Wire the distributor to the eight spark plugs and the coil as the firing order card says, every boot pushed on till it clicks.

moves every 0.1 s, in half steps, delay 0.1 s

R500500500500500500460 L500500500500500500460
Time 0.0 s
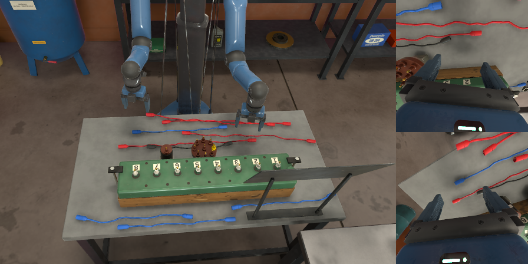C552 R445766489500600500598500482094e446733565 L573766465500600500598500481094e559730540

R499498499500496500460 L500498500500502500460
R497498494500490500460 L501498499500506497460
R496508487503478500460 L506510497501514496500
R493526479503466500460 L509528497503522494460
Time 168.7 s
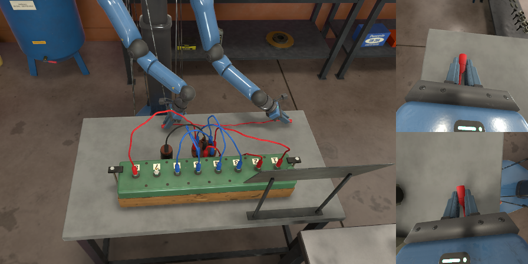C552 R477800491455589488475500597018e444726547 L636799505577563495494499400018e535736559

hold
hold
R503488500 L499488501
R503472500 L497474500
R504448499 L493450498500498500500
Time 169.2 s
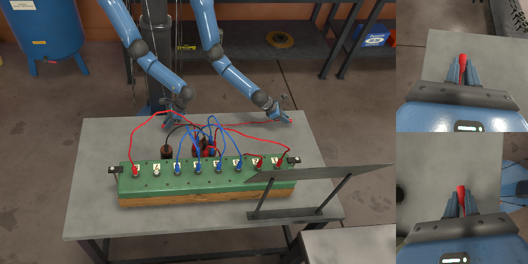C552 R477799491455589488475500597018e444726547 L636798505577563495494499400018e534736559

R507426496500502494500 L486428497500496503500
R507404487499506484500 L473410495498492507500
R503398475499512476500 L459400492497488511500
R498418458499518459500 L437410483494478523500
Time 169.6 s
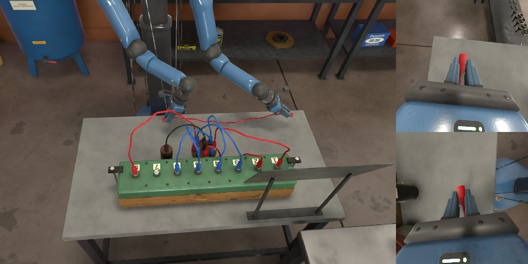C552 R479781489462592489478503598018e440728547 L632781504575566498499498400018e530738561

R491444442498524446500 L414432474491470534500
R481454435497528442500 L397456468484464541500
R476448434497530442500 L386474465478460543500
R469436436498532441500 L382480464475460546500
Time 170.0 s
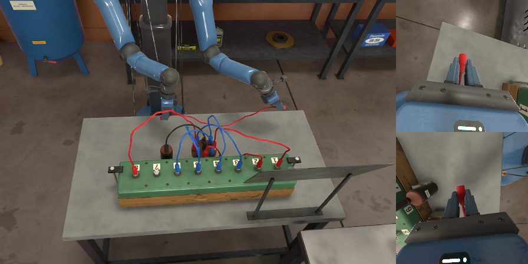C552 R477769478493599491496509600018e432730544 L615768500559581505519492402018e530737557

R464424434497534442500 L380480462471462545500
R463428427494534445500 L378480462468464545500
R463442419491534445500 L376480461467466543500
R465462409487534446500 L378482457467466543500
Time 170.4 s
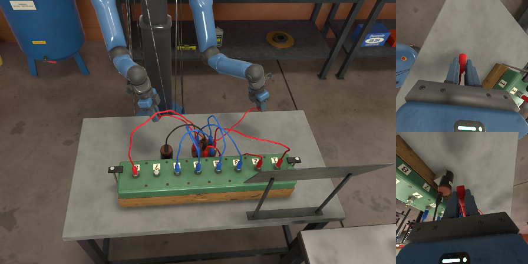C552 R468753461537591482529507596018e418732539 L586763491525597496552483416018e529736554

R465478403483536447500 L378484454465464545500
R462494403478536449500 L378488454465464545500
R462506403477538450500 L378494457465464545500
R474516400477538456500 L381502459465462542500
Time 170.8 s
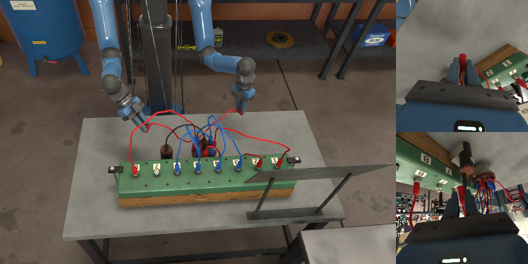C552 R460749440561567458555502583018e410733540 L559760481498597474577485438018e523739560

R492522399478534463500 L382508458464462540500
R522520410485522478500 L386516454462462539500
R551516426493510493500 L396522447465462533500
R565512438 L422522436475474524500
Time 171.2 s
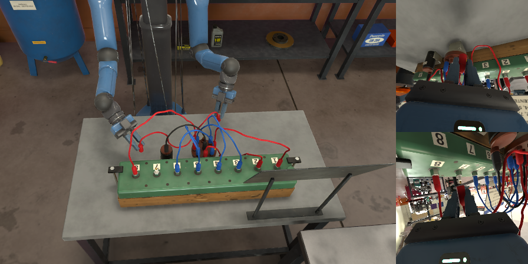C552 R460752419564545437571497570018e411729533 L534762472483584448593496465018e514741573

R562512446 L450518428487486512500
R550510457 L473512434494494506500
R540510470 L485508450
R526506484 L492504474
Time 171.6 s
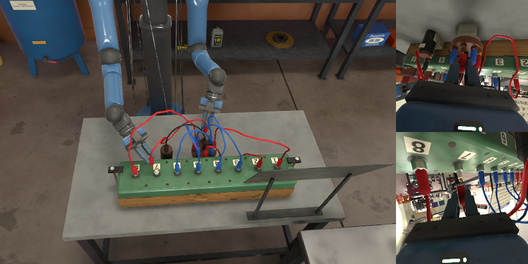C552 R471754408563545437572498570018e417721522 L524766458482577439596502473018e515741568

R514500495 L496500490
L499498499
hold
hold
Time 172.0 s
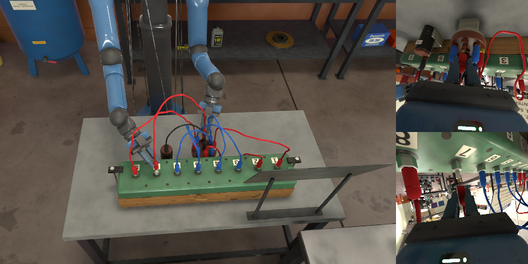C552 R474755406563545437571498570018e418719520 L523766456482577439596502474018e515741567

hold
hold
hold
hold
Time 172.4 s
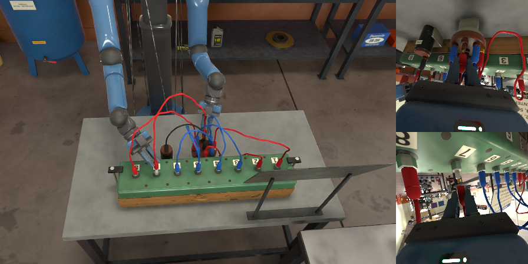C552 R474755406563545437571498570018e418719520 L523766456482577439596502474018e515741567

hold
hold
hold
hold
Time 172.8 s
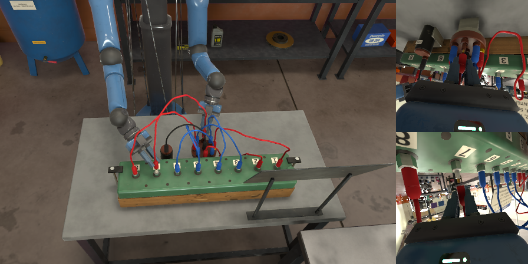C552 R474755406563545437571498570018e418719520 L523766456482577439596502474018e515741567

hold
hold
hold
hold
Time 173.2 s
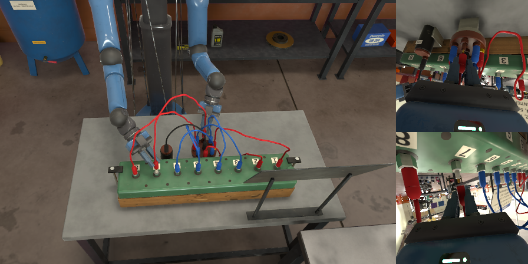C552 R474755406563545437571498570018e418719520 L523766456482577439596502474018e515741567

hold
R499504499501500499500 L500504503499500504500
R497512500 L500508503497498508500
R497520500501498499500 L500516503498498507500
R499526501 L500524503500500503500
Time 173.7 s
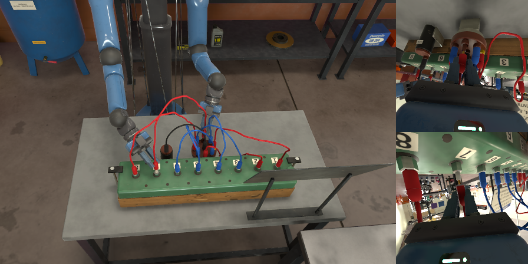C552 R474757406564545438571497570018e418718519 L523767456480576438597505475018e515741568

R500526500 L499528501
R500526500 L500526500
R500528500 L501528501
R500536500 L501538499
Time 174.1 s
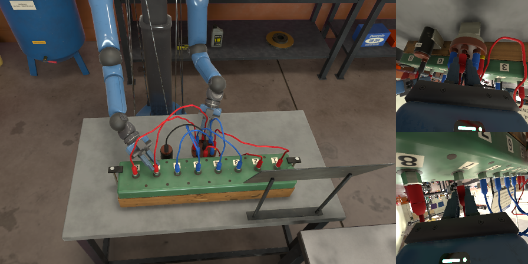C552 R474761406565545438571496571018e418717518 L523771456479575437596505474018e515741569

R500542500 L501540499
R501550499 L503546497
R501554499507500504500 L503552497
R500556500 L503556497
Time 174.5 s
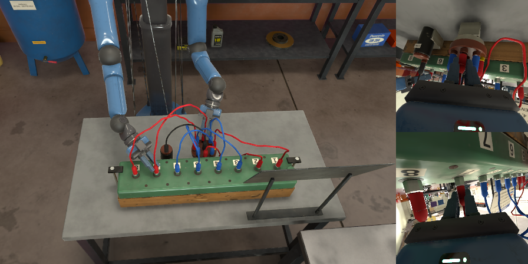C552 R474763406565542436571497571018e419714516 L523773456478572434596505474018e515741570

R500560500 L503556497
R500562500 L503554497
L503556497
R501564499
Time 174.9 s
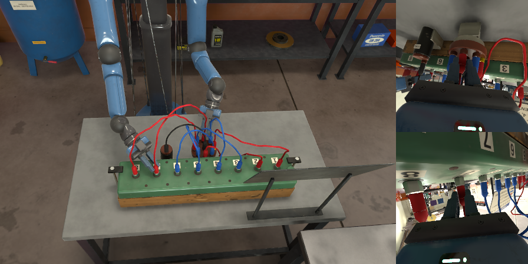C552 R474763406565540435571498570018e419713514 L523774456479571433596504474018e514741570

hold
hold
R501534499513500507511 L501530499516500499510
R500508500 L499508499516500499506
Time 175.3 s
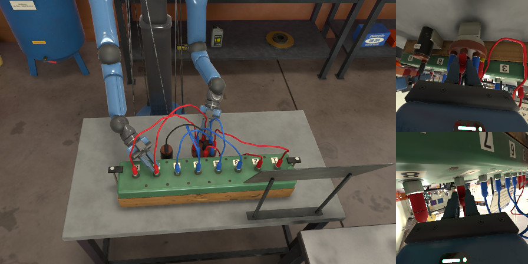C552 R474763406565540436571498571018e418715516 L523774456479571433596504474018e514741570

R500502500 L500502500
hold
R499492504 L501492504
R491490511 L500490508
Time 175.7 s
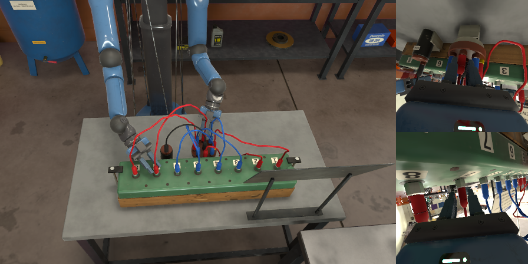C552 R474764406564545438571496570029e418718518 L523774456479575437596506474024e515742569

R484490518 L503486511
R477486522500500500507 L504482516
R464478535 L507478521
R452470546 L508474528500500500512
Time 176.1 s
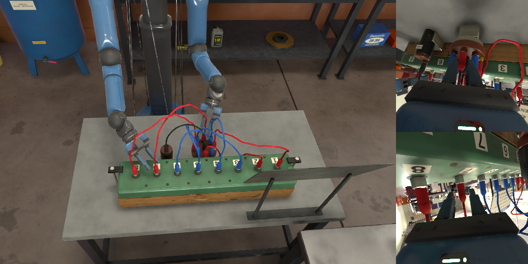C552 R470761409564545438571496570036e416722523 L524771458479575438596506474024e514741571

R447468554 L508474531
R445468558 L506476533
R445470564501500501500 L508480537
R453478570501502504500 L512484538
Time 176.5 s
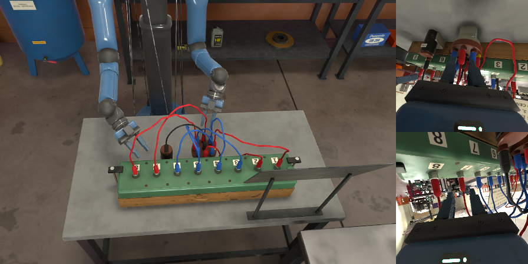C552 R458754422564545438571496570036e409733540 L526765466479575438596505474036e513742576

R487494582508506511500 L523488533500498497500
R521508597518510519500 L536486526501496496500
R540512603521512522500 L545484518501494496500
R543514603521514519500 L549482511499494496500
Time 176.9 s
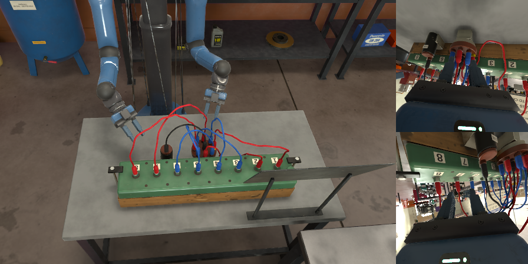C552 R455752439557555438575498567036e409738552 L530762472481576438597504476036e512742579

R542514598521516519500 L548484507499494496500
R539512590519516517500 L545484504501494496500
R533510571517512514500 L535486502501494496500
R524510554513510510500 L525490503
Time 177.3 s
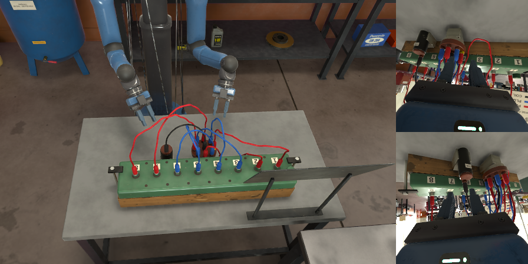C552 R465755460541571442582499557036e411740563 L541758474486576437598501480036e513742577

R516506534508506506500 L516494502500498500500
R510502516506502503500 L508496500500498500500
R506500506
R501500501
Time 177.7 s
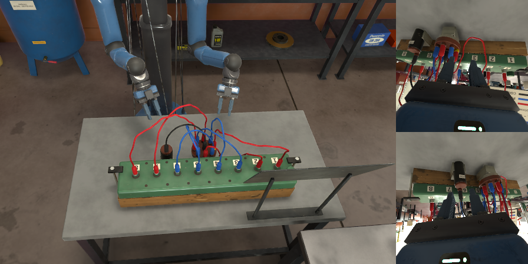C552 R468756468534577445585500553036e412740565 L545757474488576437598500482036e514742575

hold
hold
hold
hold
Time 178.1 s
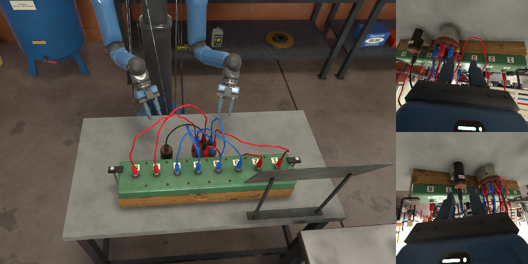C552 R468756468534577446585500553036e412740565 L545756474489576437598500482036e514742575

hold
hold
hold
hold
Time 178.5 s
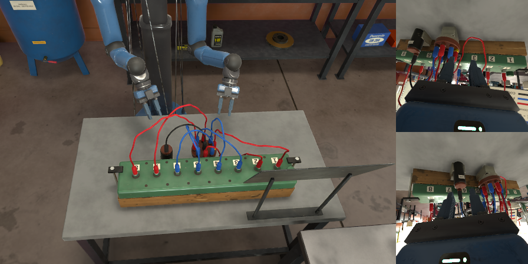C552 R468756468534577446585500553036e412740565 L545757474489576437598500482036e514742575

hold
hold
hold
hold
